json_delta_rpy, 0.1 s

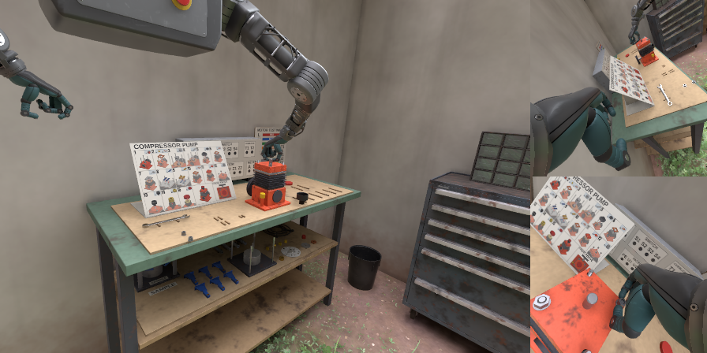R 197 -633 196, -1 1 -100, 96 28 0, 6, tips 17 32 106, 18 62 108, 7 43 74, -10 40 66. L 341 159 361, -1 0 -100, -26 97 0, 30, tips 15 -16 107, 16 -78 108, 6 -44 74, -10 -40 66. Base. Camera -677 210 425, 71 -66 -24, -67 -74 6

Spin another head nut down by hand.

{"right": {"position": {"x": -0.1, "y": 0.3, "z": 0.1}, "rotation": {"roll": -0.2, "pitch": 0.1, "yaw": 0.5}}}
